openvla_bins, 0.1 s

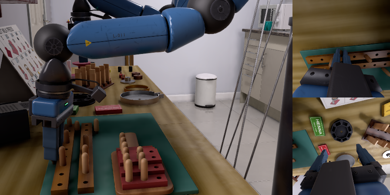R -220 -142 1109, 0 97 26, -18 -25 95, 94. L -193 113 658, -9 96 27, 11 -25 96, 11. Base. Camera 316, 0 -97 -26

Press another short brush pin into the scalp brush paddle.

128 128 128 128 128 128 255 129 127 128 128 128 128 1 128 128 128
